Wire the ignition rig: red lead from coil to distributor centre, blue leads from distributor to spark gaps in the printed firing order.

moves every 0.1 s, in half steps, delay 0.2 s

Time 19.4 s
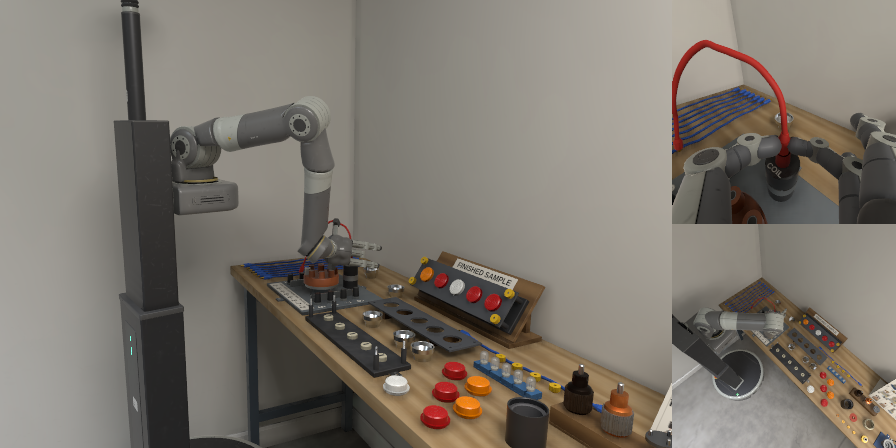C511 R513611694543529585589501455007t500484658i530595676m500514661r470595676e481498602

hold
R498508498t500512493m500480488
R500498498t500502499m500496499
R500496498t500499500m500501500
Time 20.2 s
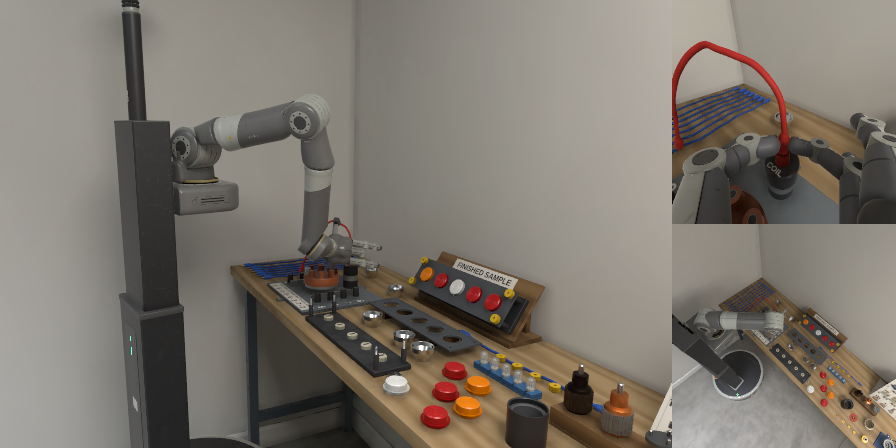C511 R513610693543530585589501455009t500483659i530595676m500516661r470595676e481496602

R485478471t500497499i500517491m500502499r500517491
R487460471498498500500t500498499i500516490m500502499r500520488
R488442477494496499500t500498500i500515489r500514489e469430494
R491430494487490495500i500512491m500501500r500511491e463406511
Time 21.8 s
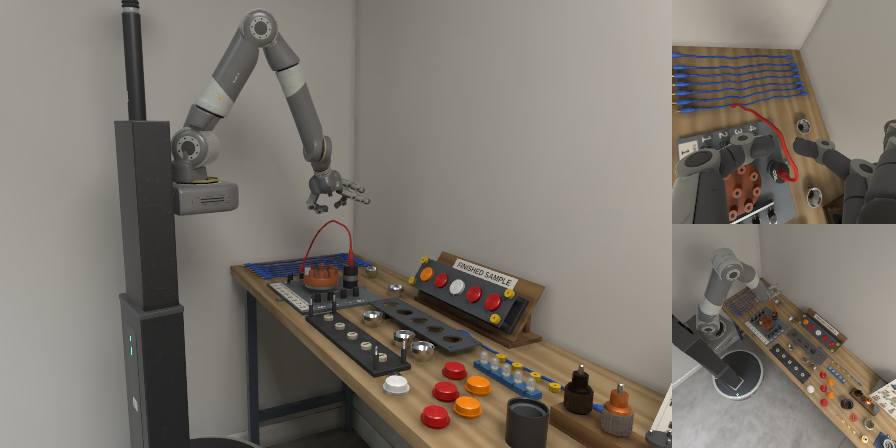C511 R495574712516580558594470515021t500477658i530625657m500521660r470625657e443433644

R477508534477486493500
R480512529480490496500e484498548
R481514525482492496500e487500546
R481514523483490495500e482502551
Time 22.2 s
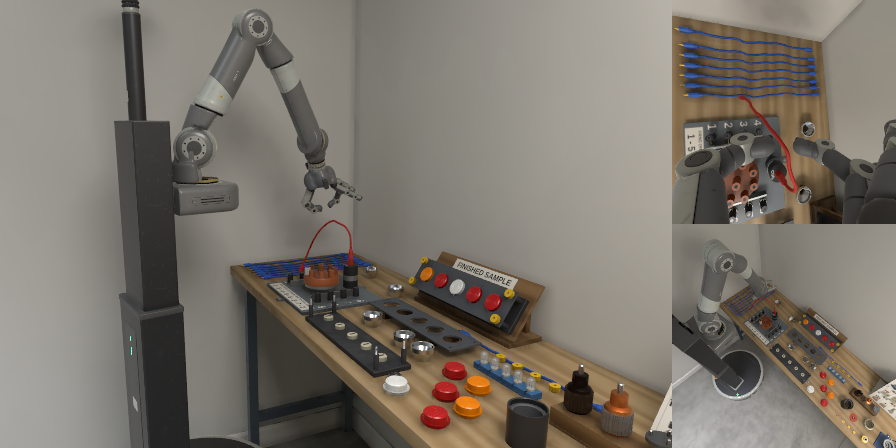C511 R490575719514589544590470532021t500477658i530625657m500521660r470625657e437431656

R479514524483490495500e477502556
R476516526482490496500e474506560
R476520526481490494500e473510566
R476524526481490494500e470512567
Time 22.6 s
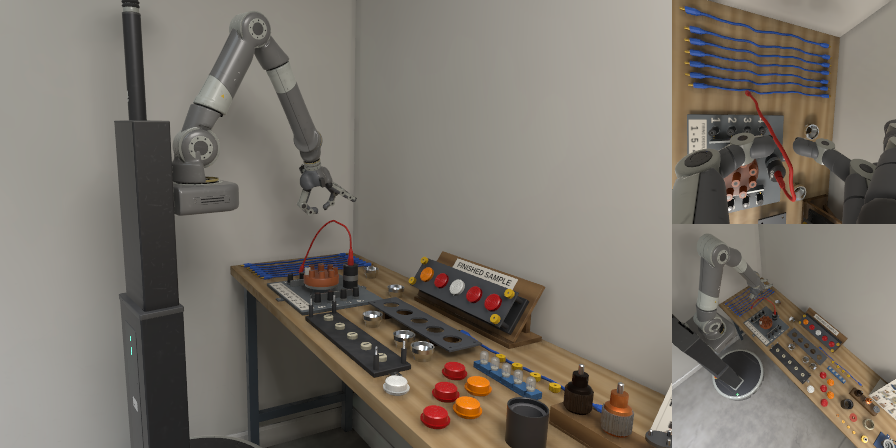C511 R485579725515593533586471543021t500477658i530625657m500521660r470625657e434432666

R475526526481490494500e470516569
R475528526481490494500e468520569
R472530527479488494500e466524571
R467540532475486493500e461534582
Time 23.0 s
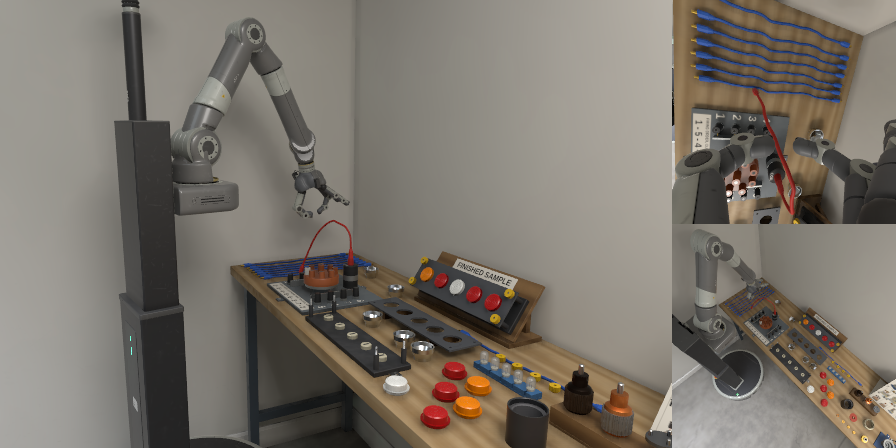C511 R480584730516596521581475553021t500477658i530625657m500521660r470625657e428434681

R462552535471484492500e455546593
R458562538469484492500e451558600
R456578538464480489500e452576607
R455594532460478488500
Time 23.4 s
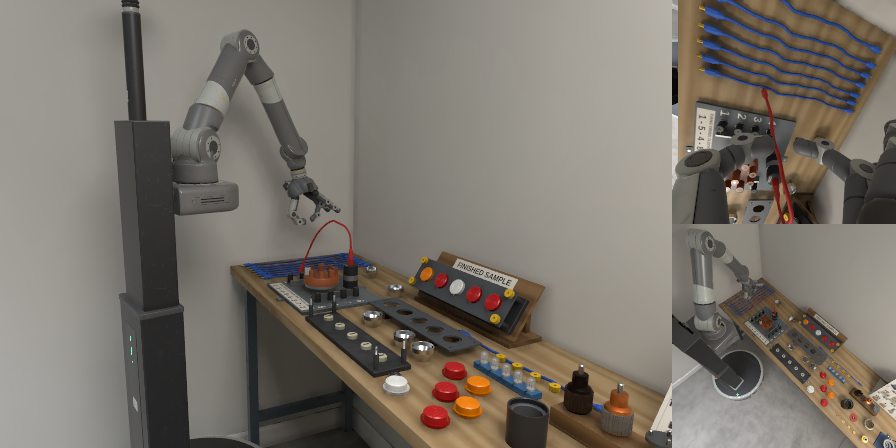C511 R473593737519598504574483566021t500477658i530625657m500521660r470625657e420442698

R464604519463480491500
R474606507471482492500
R487596491483488495500
R500582482493494496500
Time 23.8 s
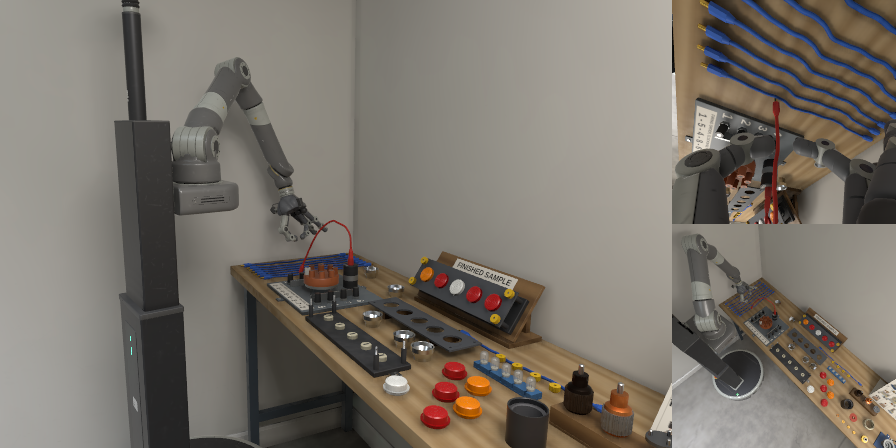C511 R464613743527594480562499579021t500477658i530625657m500521660r470625657e409462722

R510558480498498500500
R514538482
R510518490
hold
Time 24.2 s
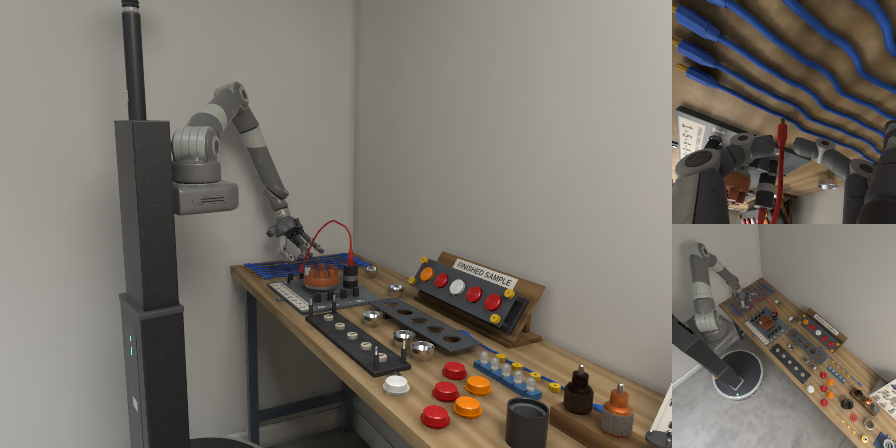C511 R463631740531591473557505582021t500477658i530625657m500521660r470625657e407479732

hold
hold
hold
R507506495500502500500
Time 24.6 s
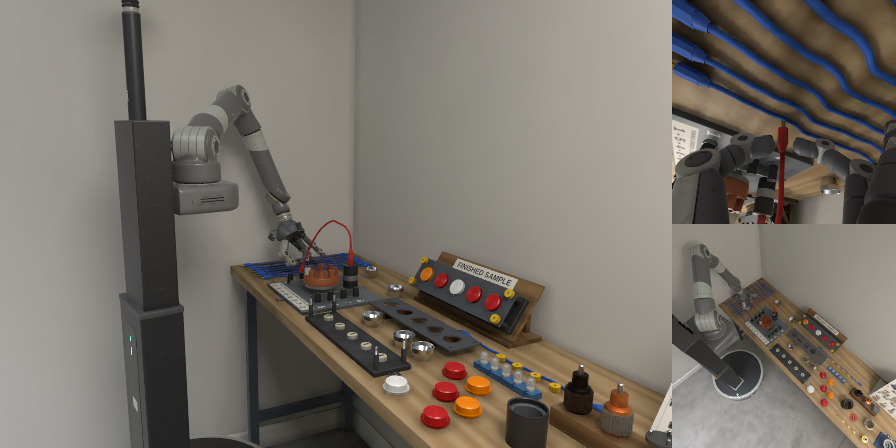C511 R465633739531591473557505582021t500477658i530625657m500521660r470625657e408481732

R514512491500504500500
R516516489
R515516489
R510512492
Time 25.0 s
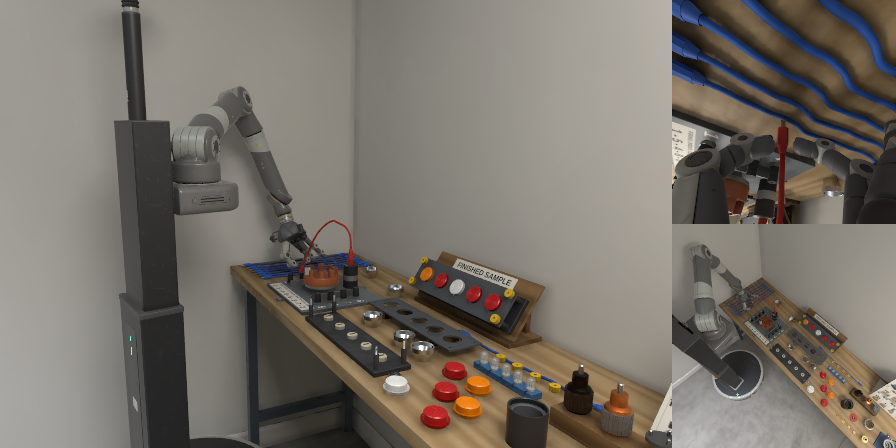C511 R467635737531591473559505581021t500477658i530625657m500521660r470625657e409482733

R505506495t500504500m500496500
Rt500505500m500495500
R500502498
Rt500504500m500495500
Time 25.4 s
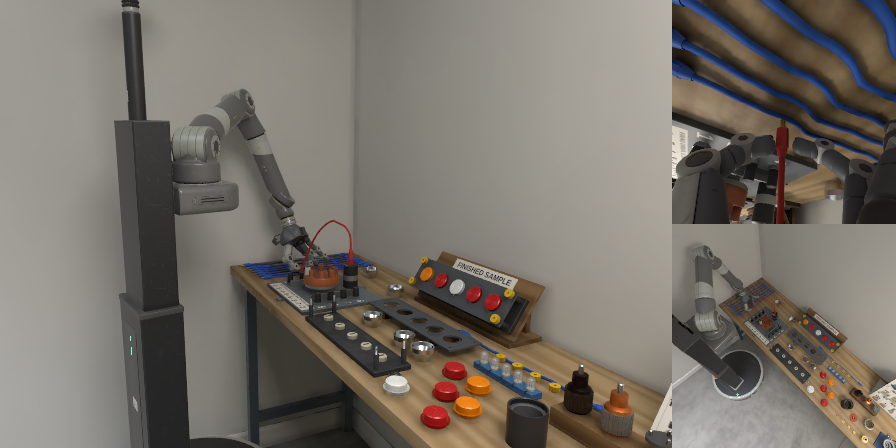C511 R469637736531591473559505581018t500478658i530625657m500519660r470625657e411484733

Rt500501499i500499501m500495498
Rt500508495i500495505m500484491r500497503
Rt500515489i500493506m500474482r500493506
Rt500518488i500493506m500473481r500491508
